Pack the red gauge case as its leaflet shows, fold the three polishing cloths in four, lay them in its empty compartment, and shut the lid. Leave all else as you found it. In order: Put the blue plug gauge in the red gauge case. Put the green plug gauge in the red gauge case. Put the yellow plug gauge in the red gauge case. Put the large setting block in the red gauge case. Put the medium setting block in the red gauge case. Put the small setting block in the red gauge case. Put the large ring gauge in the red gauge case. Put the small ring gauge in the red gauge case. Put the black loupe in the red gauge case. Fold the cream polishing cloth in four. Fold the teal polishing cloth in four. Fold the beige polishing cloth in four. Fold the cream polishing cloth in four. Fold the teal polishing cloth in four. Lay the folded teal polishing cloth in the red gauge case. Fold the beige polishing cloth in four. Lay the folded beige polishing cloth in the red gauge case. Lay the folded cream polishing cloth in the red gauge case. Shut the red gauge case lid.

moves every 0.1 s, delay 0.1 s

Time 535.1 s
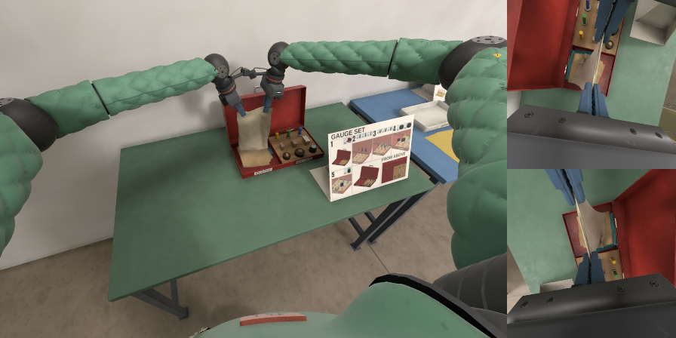C549 R510627441479598496467497594003e620550365 L488626434538591517533504406003e376568335 E486549

R495484512501500500500 L493483512500500501500e514494508
R494486516 L492487515e516493509
R493488517501500500500 L492488517
R493490517502500500500 L492491517501500501500
R494493517 L492494517
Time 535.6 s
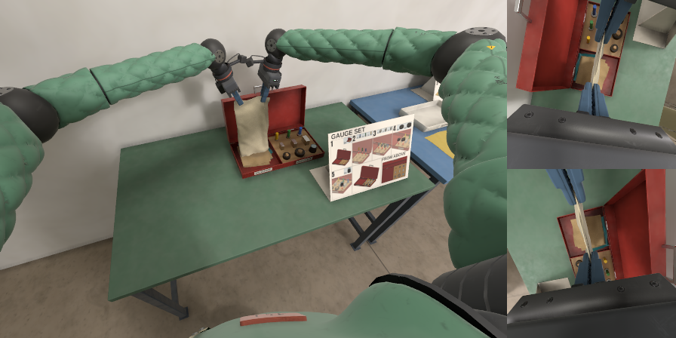C549 R507621450479598498467495594003e614547368 L485619443537591517533505406003e379564337 E486549

R494496515 L493497515
R495499514502500500500e476505511 L493499513501500500500
R496502511 L495502510502500501500
R497503506 L496504506
R499506501 L497506501
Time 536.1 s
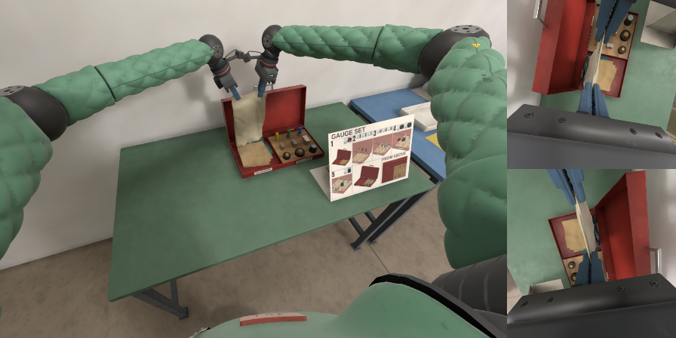C549 R504622457479598500468493594003e609548370 L482620449536591519533507406003e383565338 E486549

R501508497 L499508497
R502508494 L500509493
R503507491 L501508490e507508502
R504507488 L502507487499499500500e506508501
R504507486499500500500 L503507486e507509502
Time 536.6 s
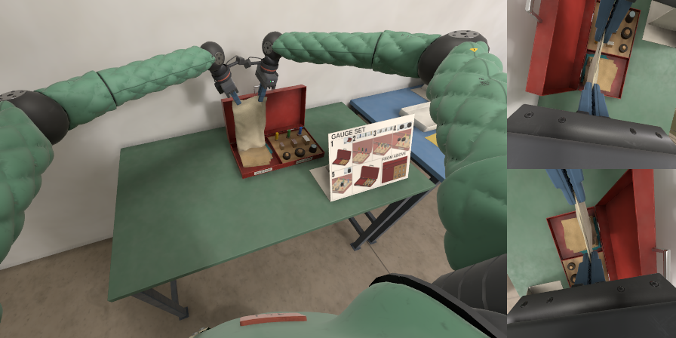C549 R505627454479598500468493594003e611550369 L483625446536591519533506406003e381567337 E486549

R504507486 L503508485499500500500e506508502
R505509485499500499500 L503509485
R505509485 L503508486499500500500
R505509485499500500500 L503510485
R505510485499500500500 L503511484499500499500
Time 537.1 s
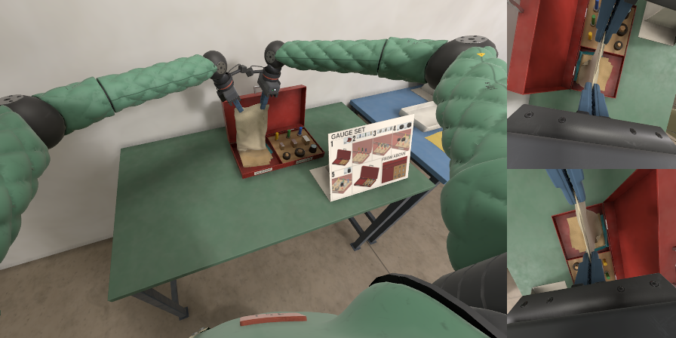C549 R508632447479598498468495594003e615552367 L485630440536591518533505406003e379569336 E486549

R505510485e498506501 L504511484499500499500
R505511484499499499500 L503512484499500500500
R505511484 L503512483
R505514484 L504514483
R505514485 L504514484
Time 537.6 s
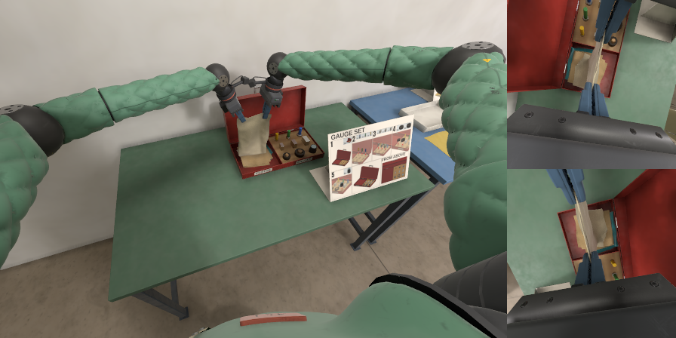C549 R510639440479598497467496594003e619554365 L488637432537591517533504406003e376573335 E486549

R506514485 L503514484
R505513484 L503513485
R505514484 L503514484499500500500
R505514485 L503515484e505510501
R505515485e499509500 L503515485
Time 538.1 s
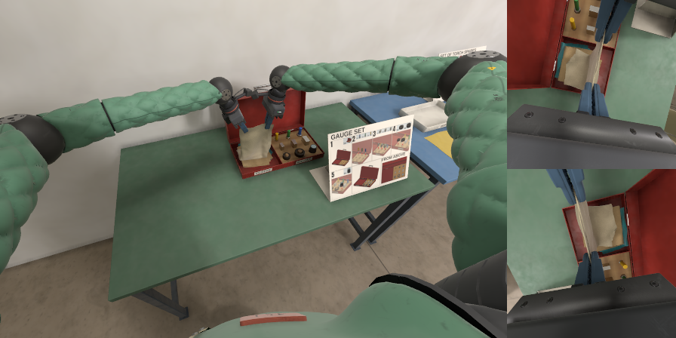C549 R513647433479598497467496594003e624558363 L491646425537591516533503406003e375577333 E486549

R505514486499500500500e496507502 L503514486499500500500
R505513487 L503514486
R505514487499500499500 L503514486499500500500
R504509490 L502510489
R502505493 L501507493
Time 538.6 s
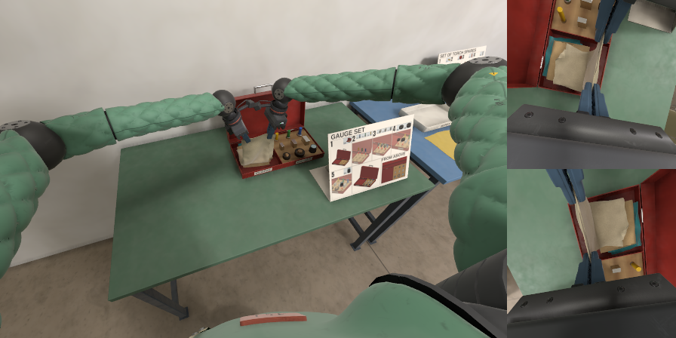C549 R515655427480598495467498594003e626560361 L493653419538591515533502406003e374581332 E486549

R501502496 L500503495
R501500498
hold
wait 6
R500501498 L498501498
R500504498 L498505498
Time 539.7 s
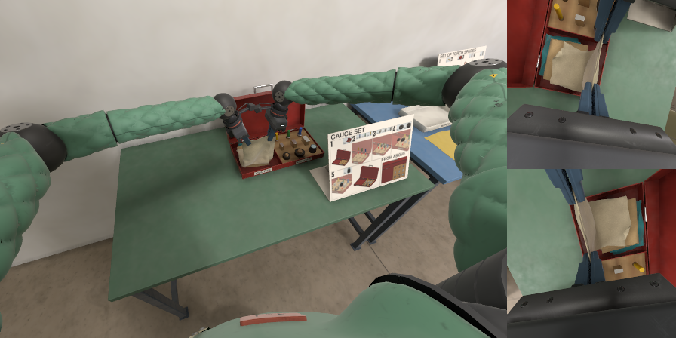C549 R515656427480598495467498594003e626561361 L493654419538591515533502406003e374582332 E486549

R500509498 L498510499499500500500
R500512499499500500500 L498513500
R499513502 L497514502
R498513505499500499500 L496514504
R497513507 L494514507499499500500
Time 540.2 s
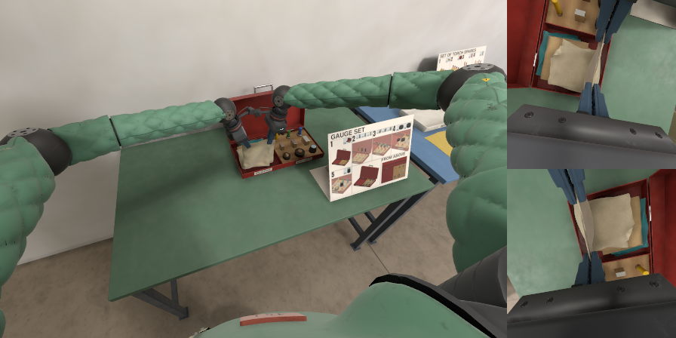C549 R515662428480598494467499594003e624564363 L493661420538591514533501406003e376586331 E486549

R496512510e480510510 L493513510
R495511511e478509511 L493512511499500500500
R495511512500500499500 L493512511
R496511511 L493513511
R496511511 L493513511e517509506
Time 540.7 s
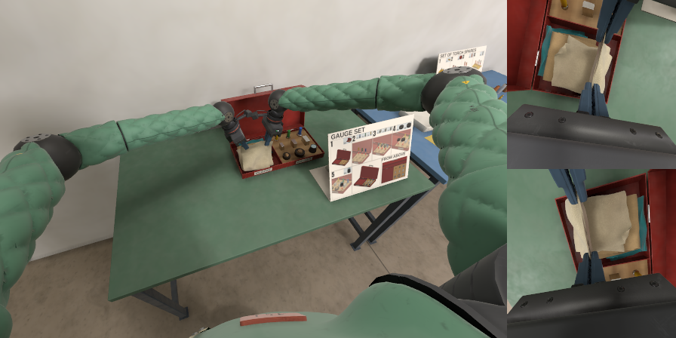C549 R512669434481598493467500594003e617568366 L490668426539591513533500406003e380591332 E486549

R496512511500500500500 L493512512
R496511512 L493511512
R496511512 L493512511
R496512511 L493512511
R497512509 L493512510
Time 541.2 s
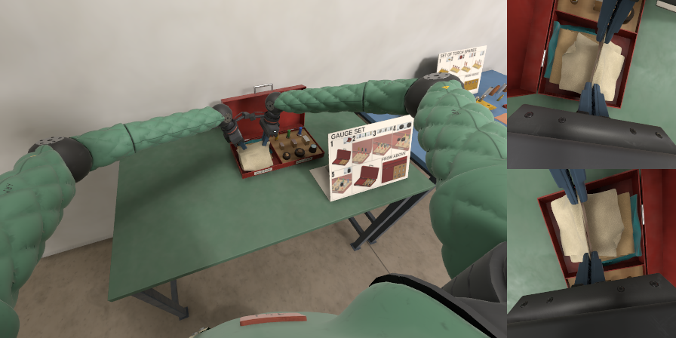C549 R510676440480598493467501594003e610573368 L487675433539591513533500406003e384594333 E486549

R497511508 L493512508
R498511507e478512507 L494512507
R498513507 L495512507
R498512507 L495512507
R499511506 L495512506
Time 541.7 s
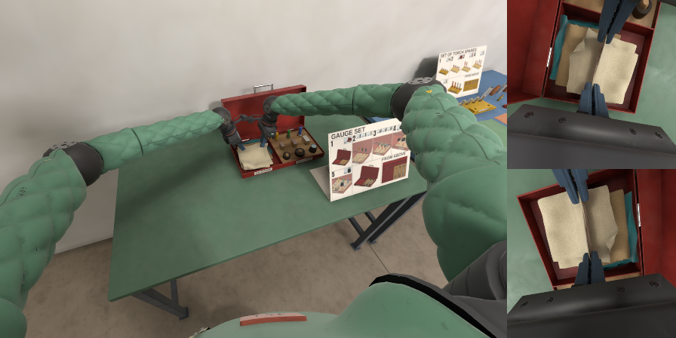C549 R508684445480598493467501594003e604577370 L485682438539591513533500406003e389598333 E486549

R499510505 L495510504
R499509504 L495509503e519507505
R499509502 L495509503
R500508502 L496507503
R501506501 L497506501
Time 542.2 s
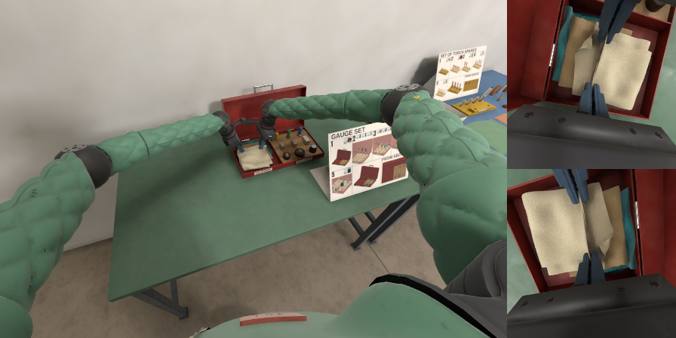C549 R507690448480598493467500594003e600581370 L484688441539591513533499406003e392600334 E486549

R501503501 L497503500
L498501499
hold
hold
hold
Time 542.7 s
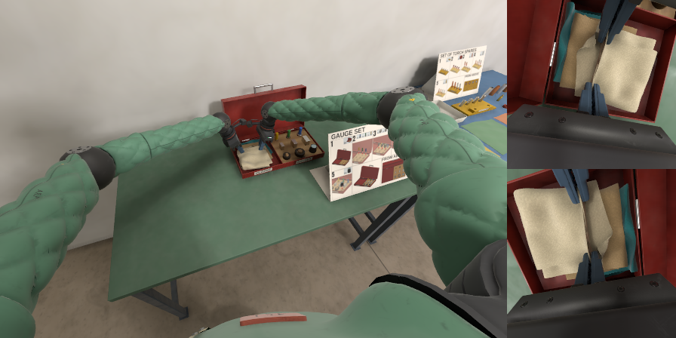C549 R507691449480598493467500594003e599581371 L484690442539591513533500406003e393601334 E486549

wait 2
R501499499500500500510 L497499499500500501510
R501499499501500500508 L497499499500500501508
R501499500 L497499500501500501500
R499499501502500500507 L498499501502500501506
R498499502502500500500 L498499502502500501500
R498499502502500500515 L498498502503500501515
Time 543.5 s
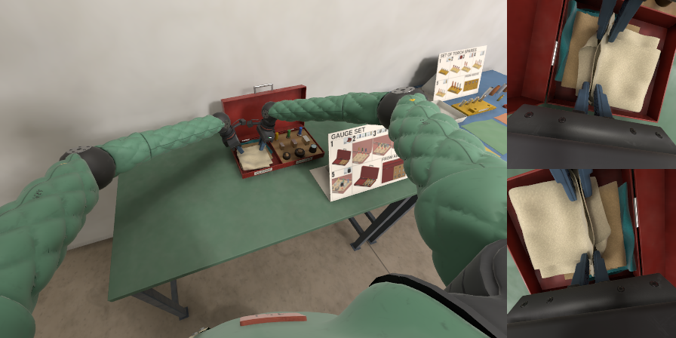C549 R507692450480598495467498594011e599582370 L483690443538592515533502406011e393601334 E486549

R498498503503500501500 L498498503504500502500
R499498503504500501504 L498498503504500502503
R500498504504500501500 L499498503504500501500
R500498504504500501497 L498498503505500501500
R500498505504500500500e488504503 L497498503505500502500
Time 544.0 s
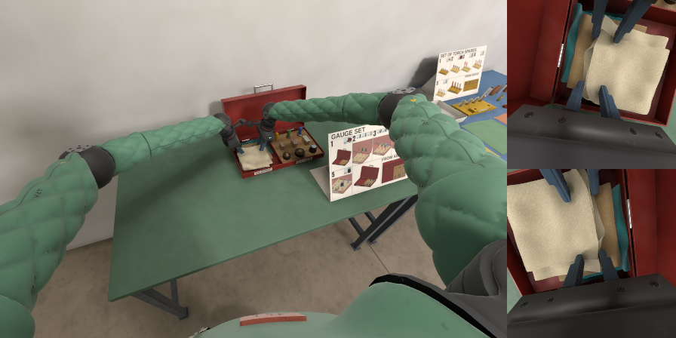C549 R506692452478598500467492594030e600582370 L482690445535591521533509406029e393600334 E486549

R500497505504500500500 L497497504505500502497
R501496506504500500500 L497496504505500502508
R501497506504500500500 L497497503505500501507
R501496505504500500500 L497497503503500501500
R501496504503500500500 L497497503502500501500
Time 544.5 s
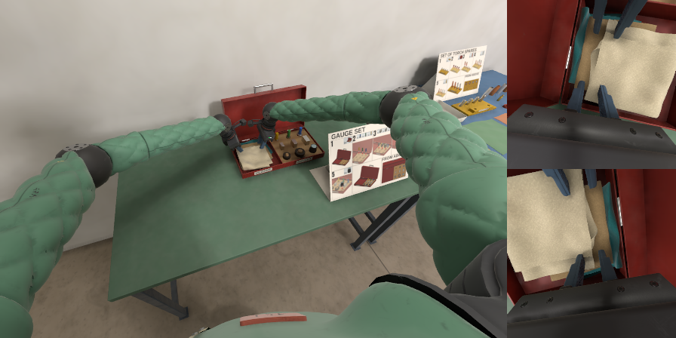C549 R507692456478597507467486593027e601580370 L481690448533590529532518407026e392599334 E486549

R500495504502500500500 L499494502502500501500
R499493503 L498493501
R499489501 L499490500
R500486499 L499488497e509498504
R501482495499500501500 L501483493499500500500e506495504
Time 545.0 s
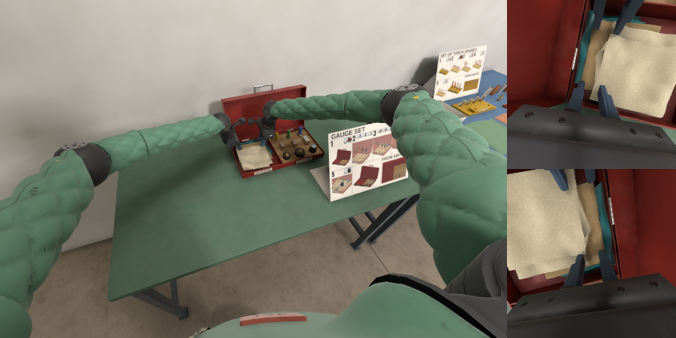C549 R507688458478597510467483593027e601578370 L481687449532590530532520407026e391597334 E486549

R501478489497500502500 L501479489498499500503e503494504
R503473481496500502500 L503473482496499500500e498491502
R505467475496499502503 L503468475495500501500e493489500
R506466468496499502500 L503467467495500501500e489487499
R506468463496500502500 L502469462495500501500e487488498
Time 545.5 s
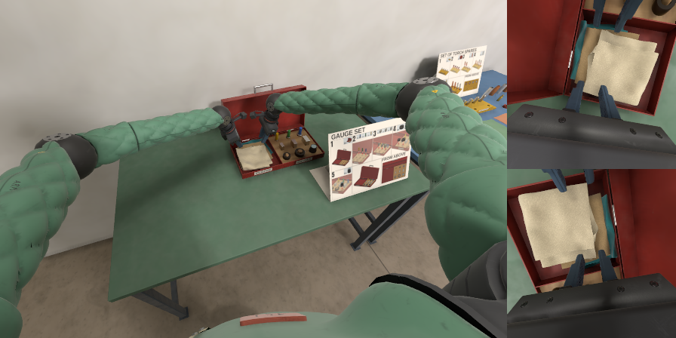C549 R509676449474597504467487594029e613571367 L482675440530592525533515407029e382588333 E486549

R506470463496500502500 L500472461494500500500e487490497
R506475465496499501500 L499476464495500500500e488490497
R504481474497499500500 L499483472496500500500e493494498
R502488483497500500500 L499488481e498500499
R501495491 L499495491498500500500
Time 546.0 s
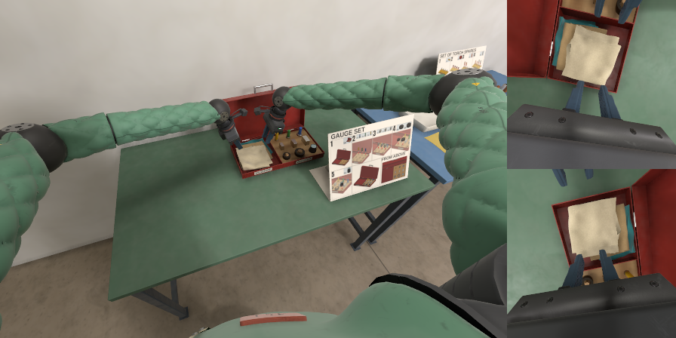C549 R512662434472596499467492594030e624566363 L482662424530594518533508406029e373581331 E486549

L499498496
hold
hold
R499497498
hold
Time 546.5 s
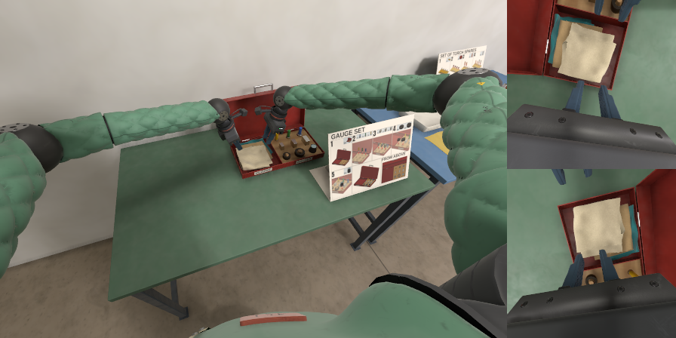C549 R513662432472596497467493594030e624565362 L482662422530594517533507406029e372581331 E486549

R499497498
hold
R499498498
hold
hold
R499493501501500499500 L496498497
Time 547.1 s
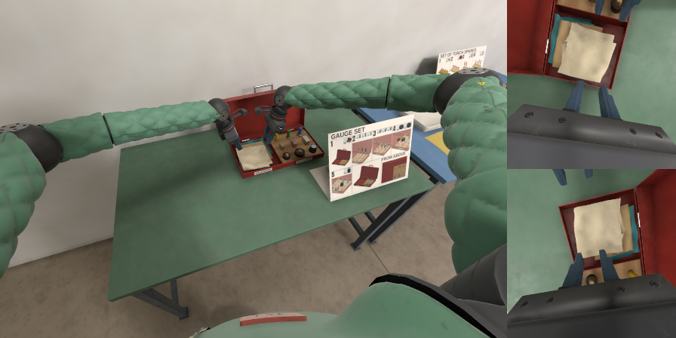C549 R513662432472596497467493594030e624565362 L482662422530594517533507406029e372581331 E486549

R500486504502500497503 L491497495501500499500
R501476508503500495500e488488508 L483496491501500498500
R502468512504501493505e485483510 L476496488501500498500
R503460517505501490500e482479511 L470495485501500497500
R504456519506501489503e480477512 L467495483502501496500
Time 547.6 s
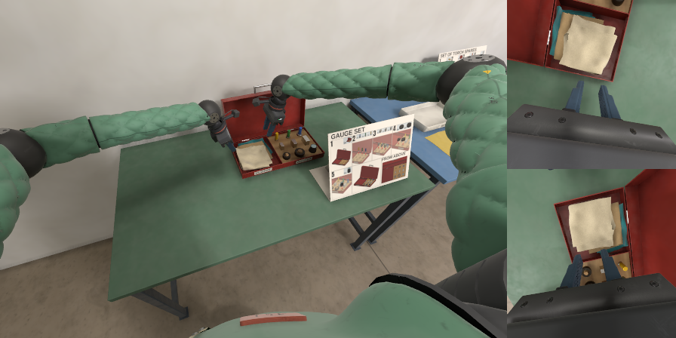C549 R514650438482598503467491594035e622557364 L473661418533593518533507406029e362582324 E486549

R504454522507501489500 L465496483502501497500
R503457524506502488500 L465498482501500497500e475505479
R501460530506502488500 L466497483e478501480
R499468534507502488505 L467501483500500498500e480504480
R497474540507502488500 L468504484e482506481
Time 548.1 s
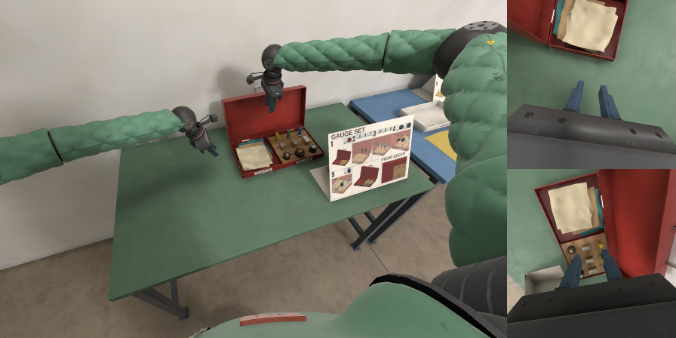C549 R515628454504599515468487594043e612543369 L455661410537591520533507406029e346581311 E486549

R494478543507502488500 L469505484e484505482
R492481545507501488500 L470506484e486503484
R492485543506501489503 L473505486e488504485
R492489540505501491500 L478503488
R491494537504501494500 L485502491
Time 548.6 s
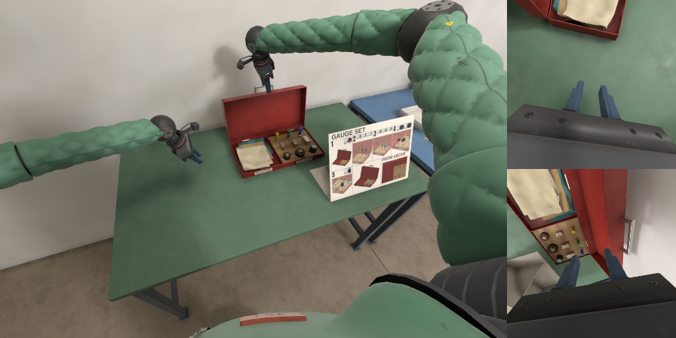C549 R512620477523594525467484593046e590538377 L440664402538590520533507406029e337582300 E486549

R491500534503501496500 L492501495
R491505532 L498500497
R492508527e452521507
R493508522
R495505515
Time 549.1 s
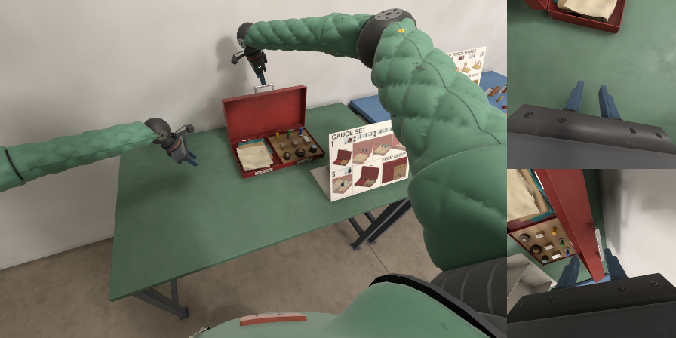C549 R507622494527593526468483593046e571543380 L438664401538590520533507406029e336582298 E486549

R497502508
hold
hold
R502499499 L501498499
hold
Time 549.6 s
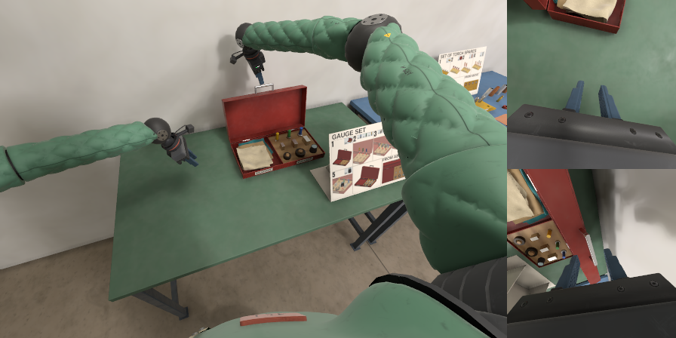C549 R506623496527593527467483593046e568545381 L438664401538590520533507406029e336582298 E486549

hold
hold
L501499499
L502499499
hold
hold
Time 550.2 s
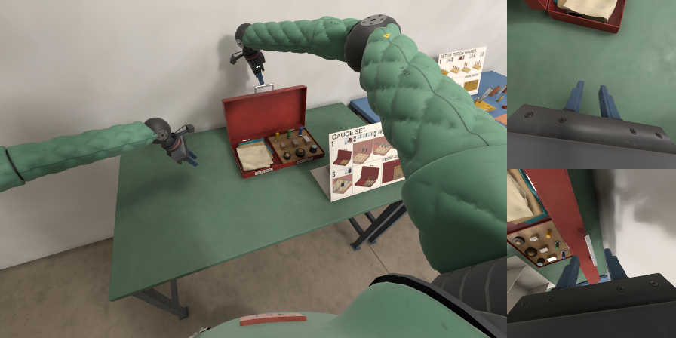C549 R506623496527593527467483593046e568545381 L438664401538590520533507406029e336582298 E486549

hold
R502501499500500500497
R503506501
R505512503
R507517504500500500492
R509518504
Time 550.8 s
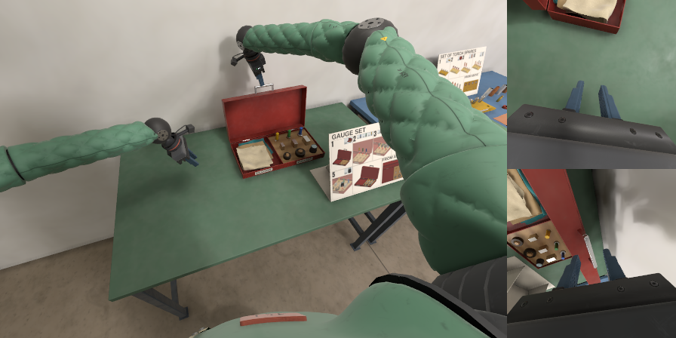C549 R508627498527593526467483593035e567549381 L438664401538590520533507406029e336582298 E486549

R508517503501500500492
R506512502
R504508501 L501498499
hold
R501499498
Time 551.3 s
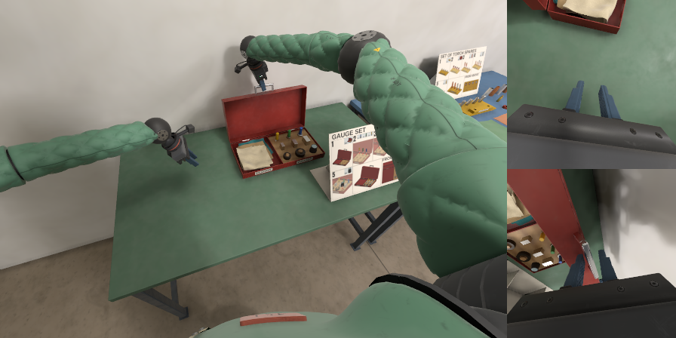C549 R510635500527592527468482593027e566553381 L438664401538590520533507406029e336582298 E486549

R501498498500500500492
hold
hold
R501498499500500500492
hold
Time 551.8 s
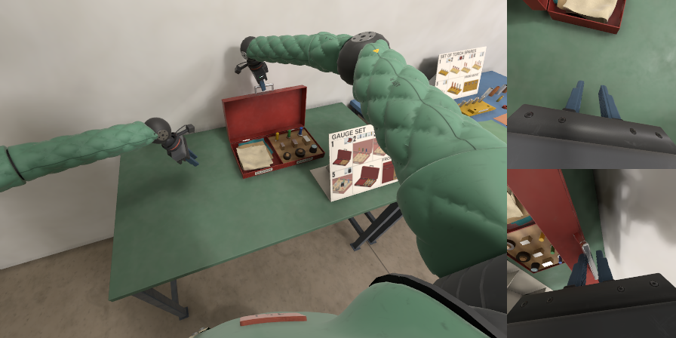C549 R511635500527593527468483593013e566553381 L438664401538590520533507406029e336582298 E486549

R500497500501500500495
Re478509501
R500497500501500500495
hold
hold
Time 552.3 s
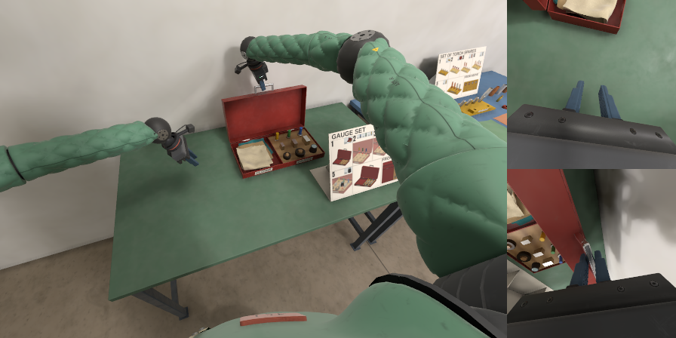C549 R510635500527593526468483593013e566553381 L438664402538590520533507406029e336582298 E486549

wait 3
R501497498501500501507
R501496496
R503494493502499501500
R504492489503499501500
R505491486503499501500
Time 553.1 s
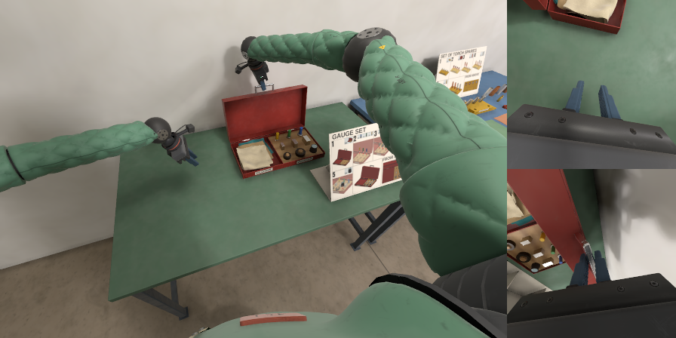C549 R511634497526592529468480593013e572550380 L438664401538590520533507406029e336582297 E486549

R505491485502499501500
R504492487502500501500
R504493489502500500500e497501500
R503494491502499500500
R502495493
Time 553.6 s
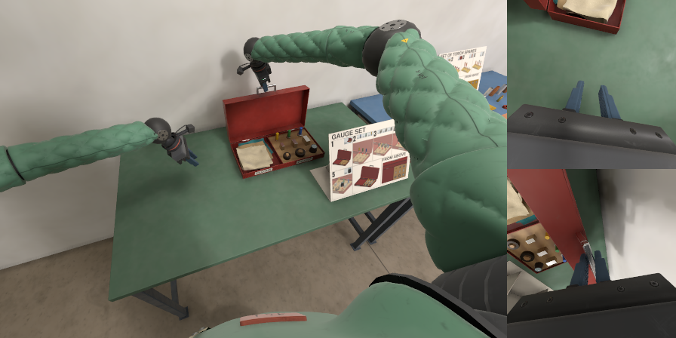C549 R513633491524591532468476592013e580547379 L438665401538590520533507406029e336582298 E486549

hold
hold
hold
R502496494502500500500
R504495489
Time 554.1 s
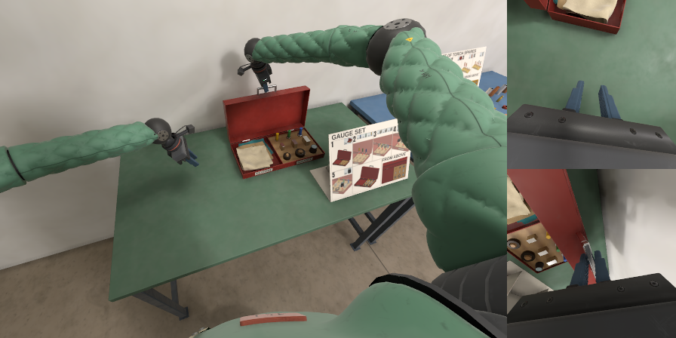C549 R514632490524591533468475591013e583546378 L438665401538590520533507406029e336582298 E486549

R506494482503499500500
R508494477504499501500
R509494474504500501500e515499496
R509496474504500501500e515498495
R509497474505499501500e516499495
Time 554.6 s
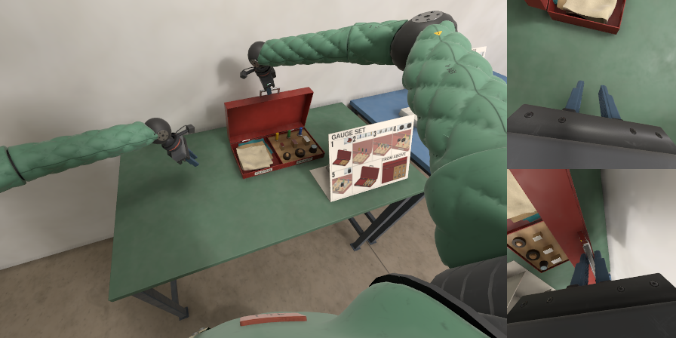C549 R517630479522589540469468589012e596541375 L438664401538590520533507406029e335582298 E486549

R509499474504500501507e515501495
R509500474504500501500e514502495
R509501474504500501500
R508503474504499501500
R508504475504499501507
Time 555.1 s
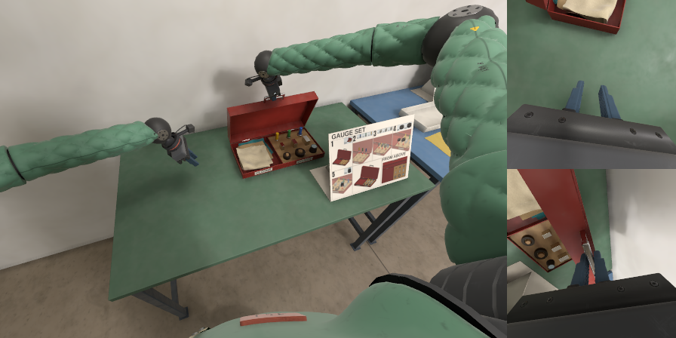C549 R522630466520586547470460586011e609539370 L438664402538590520533507406029e335582298 E486549

R509505475505500502500
R509506475505500502500e510505496
R509508475505499501500e510507496
R508509476504499501507e510510496
R508510476504500501500e507509497
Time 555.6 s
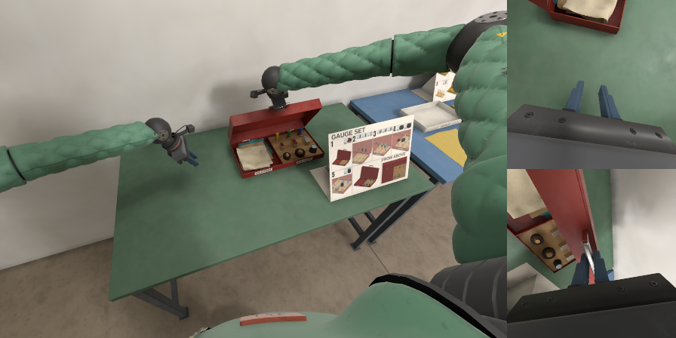C549 R526635453517582555471451582010e621542365 L438665402538590520533507406029e336582299 E486549

R508512477504500501500
R508512478504500501500
R508514478504500501500
R508514479504499501507
R508516479504499501500
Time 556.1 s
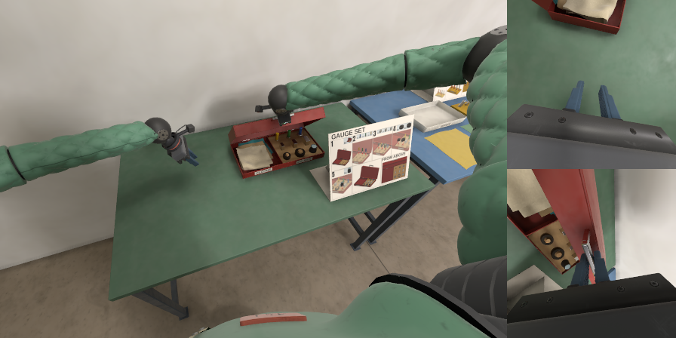C549 R530641442514577562473443577011e629546361 L438664402538590520533507406029e336582299 E486549

R507517481504500501500
R507518481504500500500
R507519482504500500507e499512501
R506519483504500501500
R506520484504500501500
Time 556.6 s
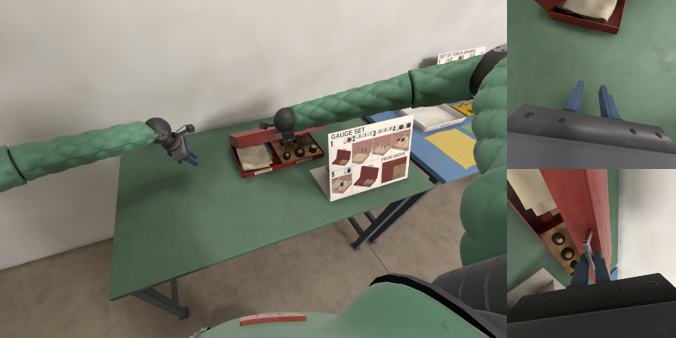C549 R534651432512572568475436572012e633552358 L438665402538590520533507406029e336582299 E486549

R506520485504500501500
R506521485504500501507
R506521486504500501500
R505520489504500500500e495513503
R504518490503500500500
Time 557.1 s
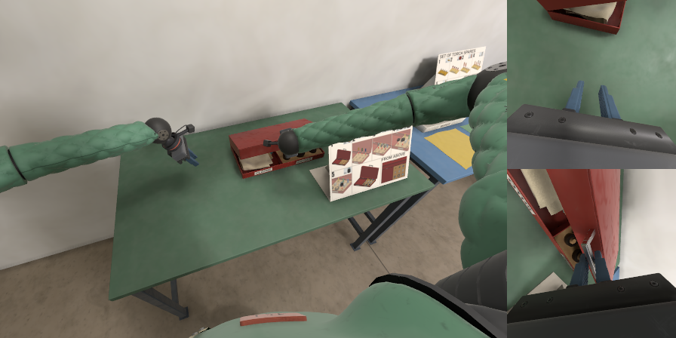C549 R536663425510567574477429567013e636561356 L438665402538591520533507406029e335582299 E486549

R503514493503500500500
R503513494503500500507
R503509495
R502505497501500500500
hold
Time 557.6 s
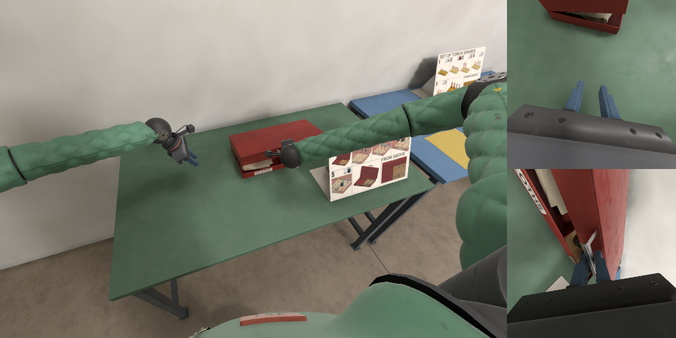C549 R537669422509564577478426564013e636565355 L438665402538591520533507406029e336582299 E486549

R501499499
R501498499500500499500
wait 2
R501501499
R502504498501500499500
R502508496502500500500
